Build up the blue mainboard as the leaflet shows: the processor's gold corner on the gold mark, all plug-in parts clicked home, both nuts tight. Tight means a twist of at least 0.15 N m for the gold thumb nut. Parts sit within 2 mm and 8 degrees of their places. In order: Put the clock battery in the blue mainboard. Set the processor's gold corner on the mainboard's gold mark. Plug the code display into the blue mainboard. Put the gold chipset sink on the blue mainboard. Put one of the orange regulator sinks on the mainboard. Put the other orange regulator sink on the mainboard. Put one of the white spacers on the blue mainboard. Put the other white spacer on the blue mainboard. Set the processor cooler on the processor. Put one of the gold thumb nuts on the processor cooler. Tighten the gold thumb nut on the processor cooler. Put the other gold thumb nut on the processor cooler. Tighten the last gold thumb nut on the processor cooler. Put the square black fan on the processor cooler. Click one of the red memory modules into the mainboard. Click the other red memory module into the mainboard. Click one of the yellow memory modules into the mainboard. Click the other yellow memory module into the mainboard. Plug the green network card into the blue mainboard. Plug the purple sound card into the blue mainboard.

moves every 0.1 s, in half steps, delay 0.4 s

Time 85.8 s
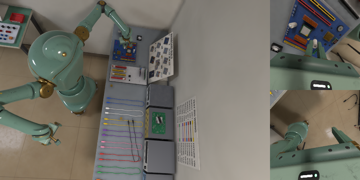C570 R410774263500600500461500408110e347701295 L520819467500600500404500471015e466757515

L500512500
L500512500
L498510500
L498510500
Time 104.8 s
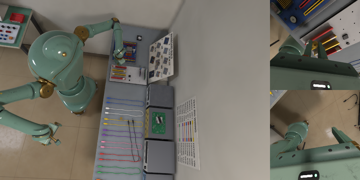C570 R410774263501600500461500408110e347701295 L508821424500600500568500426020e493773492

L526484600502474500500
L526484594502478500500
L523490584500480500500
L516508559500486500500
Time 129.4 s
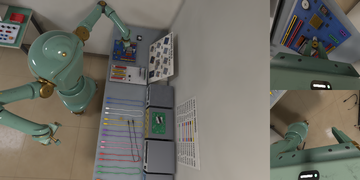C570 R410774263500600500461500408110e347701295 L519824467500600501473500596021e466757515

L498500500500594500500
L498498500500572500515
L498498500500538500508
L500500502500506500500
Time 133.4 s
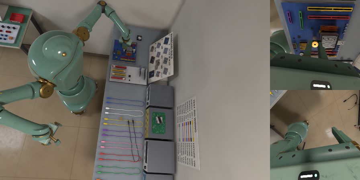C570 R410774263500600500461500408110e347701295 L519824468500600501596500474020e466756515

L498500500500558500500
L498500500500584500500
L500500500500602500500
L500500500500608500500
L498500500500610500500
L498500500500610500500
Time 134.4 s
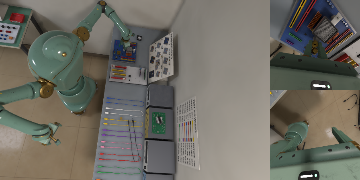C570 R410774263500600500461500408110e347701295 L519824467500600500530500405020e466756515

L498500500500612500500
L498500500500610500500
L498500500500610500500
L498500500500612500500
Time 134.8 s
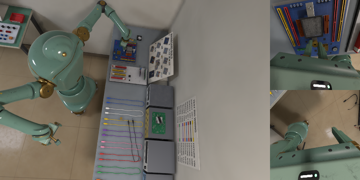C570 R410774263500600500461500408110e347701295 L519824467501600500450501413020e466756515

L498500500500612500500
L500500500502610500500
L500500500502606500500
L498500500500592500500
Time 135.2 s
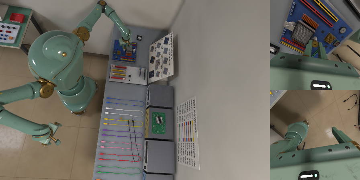C570 R410774263500600500461500408110e347701295 L519824467500600500402500478020e466756515

L498500500500576500500
L498500500500560500500
L498500500500552500500
L500500500500548500500
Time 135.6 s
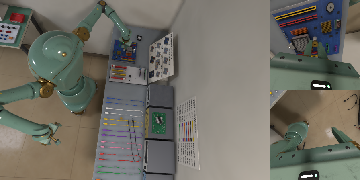C570 R410774263501600500461500408110e347701295 L519824467500600501417500556020e466756515

L500500500500546500500
L500500500500546500500
L498500500500544500500
L498500500500534500500
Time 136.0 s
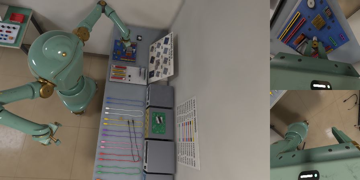C570 R410774263500600500461500408110e347701295 L519824467500600501453500589020e466756515

L500500500500522500500
L500500500500516500500
L500500500500516500500
L500500500500516500500
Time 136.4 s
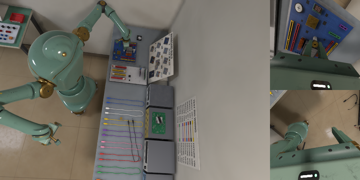C570 R410774263500600500461500408110e347701295 L519824467500600501486500599020e466756515

L500500500500516500500
L500500500500518500500
L500500500500518500500
L500500500500496500500
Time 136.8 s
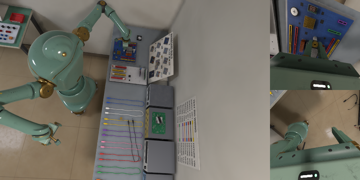C570 R410774263501600500461500408110e347701295 L519824467500600501500499600020e466756515

L500500500500490500500
hold
hold
hold
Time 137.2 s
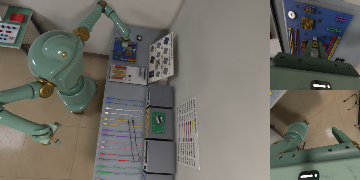C570 R410774263501600500461500408110e347701295 L519824467500600501511499599020e466756515

L500500500500510500500
L500500500500520500500
L498500500500524500500
L498500500500522500500
L498500500500518500500
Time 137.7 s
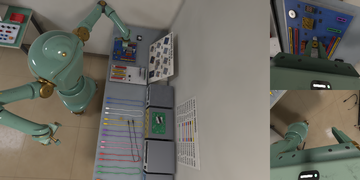C570 R410774263501600500461500408110e347701295 L519824467500600501507499600020e466756515

L498500500500514500500
hold
hold
hold
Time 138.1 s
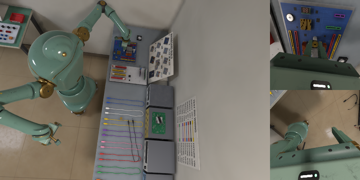C570 R410774263500600500461500408110e347701295 L520824467500600501521499598020e466756515

L500500500500502500515
L500500500500502500510
hold
hold
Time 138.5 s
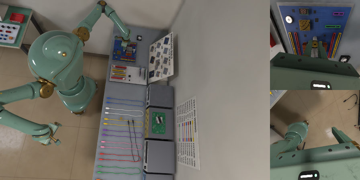C570 R410774263500600500461500408110e347701295 L519824467501600501527499596020e466756515

L498494500
L498486500
L500478500
L500468500
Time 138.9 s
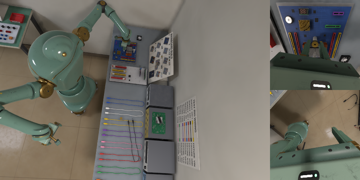C570 R410774263500600500461500408110e347701295 L520824467501600501527499596030e466756515

L500466500
L500476500
L500488500
hold
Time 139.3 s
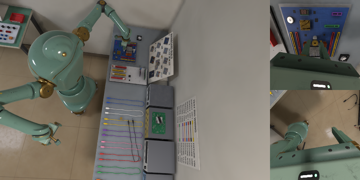C570 R410774263500600500461500408110e347701295 L519821467501600501528499596030e466755515

hold
hold
B501496500
B505486499
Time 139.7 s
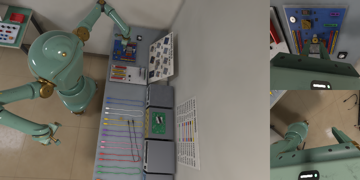C570 R410774263500600500461500408110e347701295 L519816467501600500527499596030e465754515

B510472497
B514459496
B516452496
B517448496
B517450496
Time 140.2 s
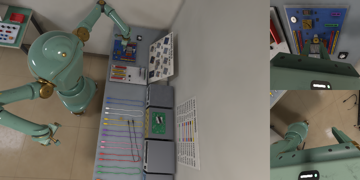C570 R410773261500600499461499408110e347701293 L519817465501600500528500596030e465754513

B515455496
L500500500 B511467497
B507481498
hold
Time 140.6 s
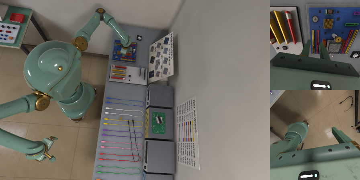C570 R406774239500600500459500409110e344701273 L518816442501600501529499596030e465754491

hold
hold
hold
L499498486500496500500
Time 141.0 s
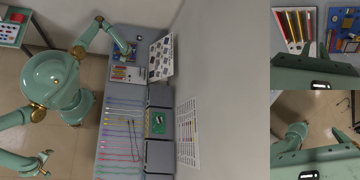C570 R404774223501600500459500409110e342701258 L518816425501600501530499595030e465754475

L499500470500492500504
L500502442500484500500
L499502416500476500500
L500504398500468500500
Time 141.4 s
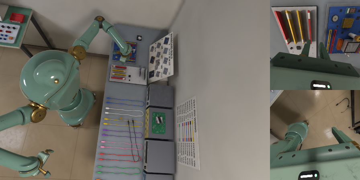C570 R404774224501600500459500409110e342701257 L518816425501600501530499595030e465754475

L499504394500462500500
L499504392500458500500
L499504392500456500500
L499504394500454498500
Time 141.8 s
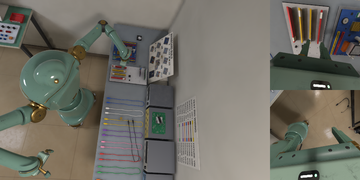C570 R404774224500600500459500409110e342701257 L518817414500600501518499598034e473763470

L499502394500450498504
L499502394498448500500
L499504392498448500500
L499504392498448498500
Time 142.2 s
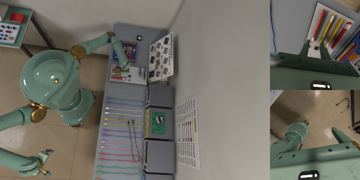C570 R404774224500600499459500409110e342701258 L518818390500600501488499599034e488775455

L499502392498448498500
L499502392498448500500
L499504392498448500503
L499504392498450498500
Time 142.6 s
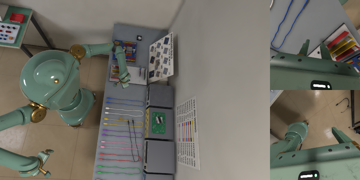C570 R404774224500600499459500409110e342701258 L518819367500600501452499588038e499777435

L499504394498452498497
L497504392498452500500
L499504392498456498500
L501504391498458498500
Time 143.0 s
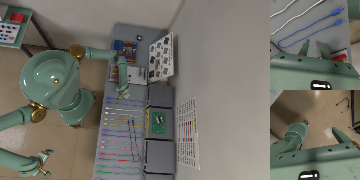C570 R404774224500600499459500409110e342701258 L518820343500600501423499563039e506775413

L500510398498462498500
L499530416498468498500
L500548442496474498500
L501548468496484500500
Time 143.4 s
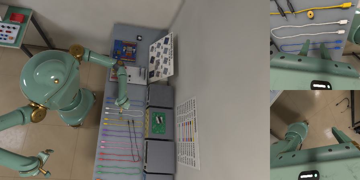C570 R404774224500600499459500409110e342701258 L517821319500600501406500533036e505772390

L501538490498492500500
L502526500
L500516502
L500508500
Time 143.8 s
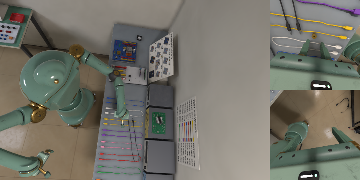C570 R404774224500600500459500409110e342701258 L517827301501600502400501509036e499773371

hold
hold
hold
hold
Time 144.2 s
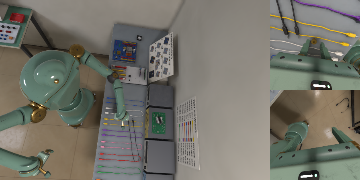C570 R404774224500600500459500409110e342701258 L517833300501600501400500506036e497776369

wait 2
L502504504
L505512506
L505522506
L503528506
L500524504
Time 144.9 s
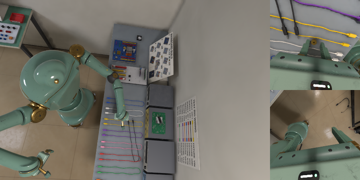C570 R404774224500600500459500409110e342701258 L517833300501600501400500506036e497776369

L500514502
L500506500
hold
hold
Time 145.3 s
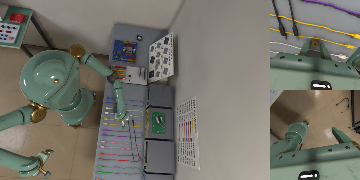C570 R404774224500600500459500409110e342701258 L518838301500600501400500506036e496779369

L498498500498500500474
hold
hold
hold
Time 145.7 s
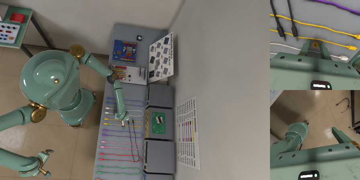C570 R404774224500600500459500409110e342701258 L518840301500600501400500506036e496780369

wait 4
L500492500
L500480502500498500500
L501458514500490500500
L503442532500480500500
L508450563500470500500
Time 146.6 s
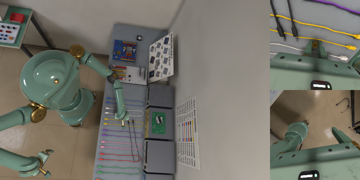C570 R404774224500600500459500409110e342701258 L518840301500600500400500506020e496780370

L513466591502464502500
L515482607502460502500
L515488609500456502500
L513490609500452502500
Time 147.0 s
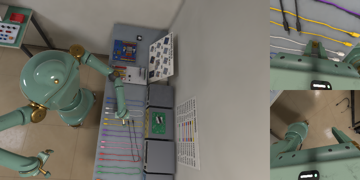C570 R404774224500600500459500409110e342701258 L519832304501600500400501498020e499776374

L515490611500448502500e505490604
L515490611500446502500e498490603
L516490613500446502500
L516490613502444502500
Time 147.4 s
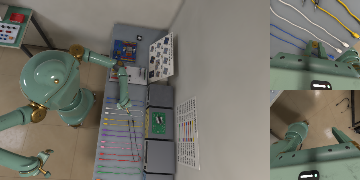C570 R404774224501600500459500409110e342701257 L522827325501600500405501470020e506773396

L515488609500442502500
L515488609500440502500
L515490611500440502500
L515490611500438502500
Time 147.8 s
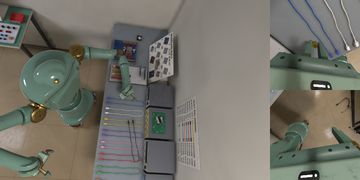C570 R404774224501600500459500409110e342701258 L525825348501600500423501436020e506771418

L515490609500440500500
L515488609502440500500
L515488607502440500500
L517490609500440500500
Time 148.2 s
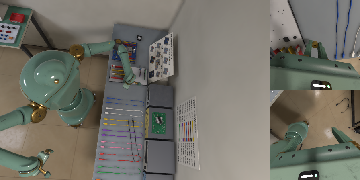C570 R404774224501600500459500409110e342701258 L529822371501600500458500409020e500766438

L517490609500442500500
L515490607500444500500
L515490607502444500500
L515490607502446500500
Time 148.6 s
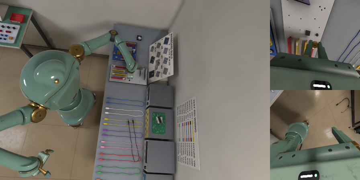C570 R404774224501600500459500409110e342701258 L532820395501600500502500400020e490763454

L517488607500448500500
L517490607500450500500
L515490609502452500500
L515488607502456500500
